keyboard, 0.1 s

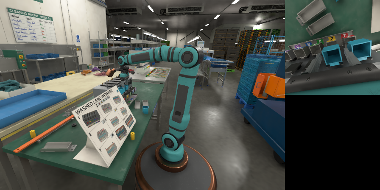R -147 346 1154, 1 100 0, -27 0 -96, 72. Base. Camera 531, 1 34 94, 100 -2 0

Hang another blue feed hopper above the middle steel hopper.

> a1 r9
